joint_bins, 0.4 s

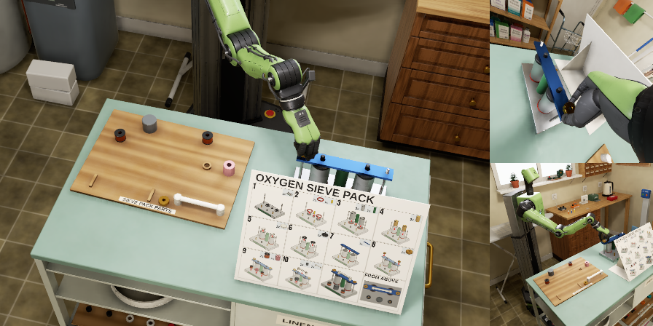R joints 52 -6 69 -85 -6, 712 -89 154, 0 0 -100, 99 17 0, 16, tips 17 25 125, 15 68 126, 7 45 70, -10 42 62. Torso joints 706. Base. Camera 1709 -687 1500, -58 25 -78, 35 94 4

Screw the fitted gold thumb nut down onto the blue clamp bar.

128 128 128 128 128 35 112 132 128 142 123 128 128 128 128 128 128 128 128 128 128 128
